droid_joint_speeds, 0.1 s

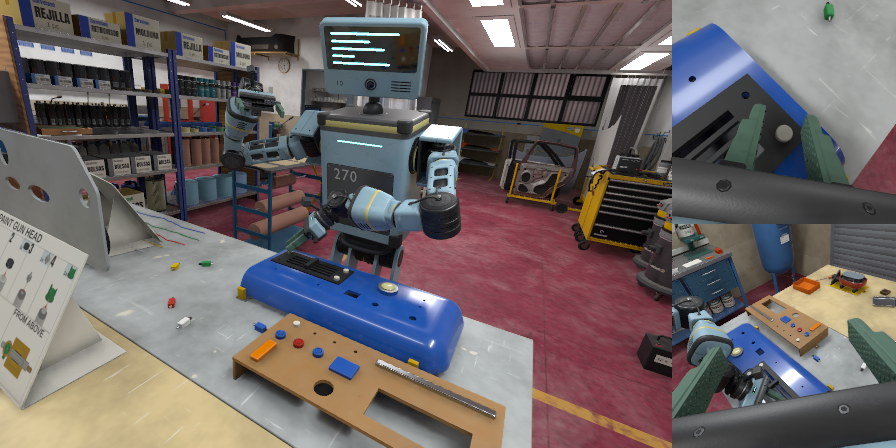R joints 58 61 4 135 -78 71 10, 344 -220 452, 57 77 -29, 81 -58 5, 110. L joints 82 22 -100 121 27 -57 -117, 367 -79 59, 43 -59 -69, -81 -59 0, 34. Torso joints 508. Base. Camera 1153 510 479, -83 -46 -33, -50 86 8

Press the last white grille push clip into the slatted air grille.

[0.00, 0.00, 0.00, 0.00, 0.00, 0.00, 0.00, 0.00, 0.15, 0.32, 0.09, -0.07, 0.19, 0.11, -0.04, 0.68, 0.000, 0.000, 0.000, 0.00]
